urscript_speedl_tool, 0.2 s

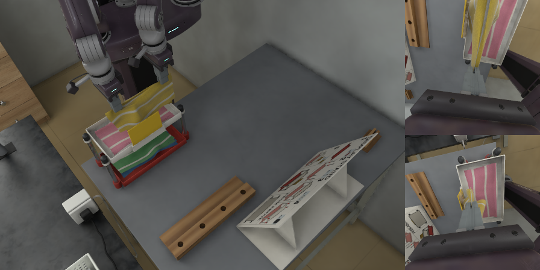R -320 788 716, 2 100 1, -64 0 77, 2. L -187 789 824, 0 100 0, -65 0 76, 3. Base. Camera 1122, -6 80 60, 100 8 0

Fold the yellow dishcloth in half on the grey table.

speedl(in_tool([0.135, -0.005, 0.003, 0.00, 0.00, 0.00]), a=5) # right
rq_move(249) # right
speedl(in_tool([0.136, -0.003, 0.010, 0.00, 0.00, 0.00]), a=5) # left
rq_move(240) # left
set_base([0.000, 0.000, 0.00])
